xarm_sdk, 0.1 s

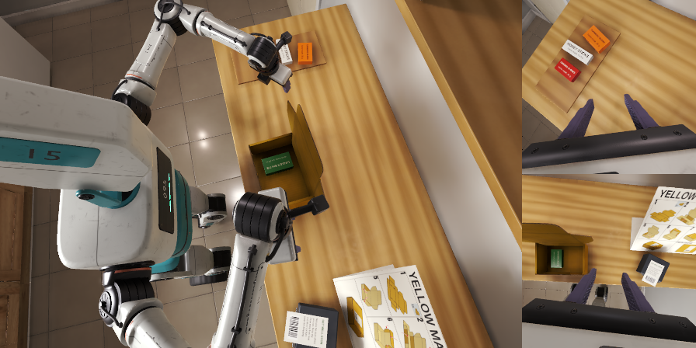R 434 -151 1176, 21 0 -98, 0 -100 0, 60. L 483 390 977, 18 28 -94, 72 -69 -7, 72. Base. Camera 404 -233 1852, -3 33 -94, 99 -14 -8
right.set_servo_cartesian([434.0, -150.8, 1176.3, 179.9, -11.9, 0.0])
right.set_gripper_position(400)
left.set_servo_cartesian([483.4, 390.0, 976.6, -175.8, -19.1, 45.2])
left.set_gripper_position(479)
base.move(0.0, 0.0, 0.0)

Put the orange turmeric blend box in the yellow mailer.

right.set_servo_cartesian([433.9, -150.8, 1176.2, 179.9, -11.8, 0.0])
left.set_servo_cartesian([517.9, 432.9, 975.3, -176.2, -22.6, 53.8])
base.move(0.0, 0.1, 0.0)
